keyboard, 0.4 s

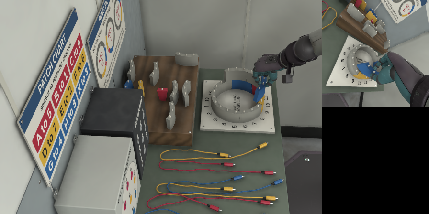R 285 979 1059, 6 98 19, -90 -3 44, 3, tips 15 34 124, 16 60 125, 6 45 63, -10 42 56, -22 42 51. Base. Camera 1064, -5 71 70, 100 7 0

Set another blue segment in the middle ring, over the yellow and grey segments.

> d1 f30 w2 x3
